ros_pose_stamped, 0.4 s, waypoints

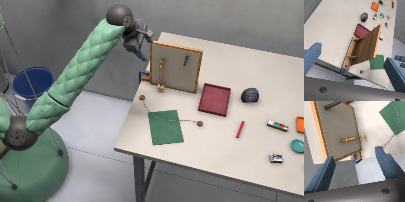R 731 252 312, 29 39 -87, 15 -92 -36, 70. L 537 512 452, 78 3 -62, 29 -90 31, 110. Camera 1136 -610 1156, -26 58 -77, 91 42 1
right_pose: {position: {x: 0.7308, y: 0.2524, z: 0.3118}, orientation: {x: -0.967, y: -0.045, z: -0.160, w: 0.193}}
right_gripper: {position: 0.0703}
left_pose: {position: {x: 0.5371, y: 0.5121, z: 0.4519}, orientation: {x: 0.878, y: 0.203, z: 0.427, w: 0.081}}
left_gripper: {position: 0.1100}

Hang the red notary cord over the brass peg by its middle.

right_pose: {position: {x: 0.7303, y: 0.2481, z: 0.3161}, orientation: {x: -0.967, y: -0.045, z: -0.158, w: 0.192}}
left_pose: {position: {x: 0.5371, y: 0.5130, z: 0.4516}, orientation: {x: 0.877, y: 0.203, z: 0.427, w: 0.080}}
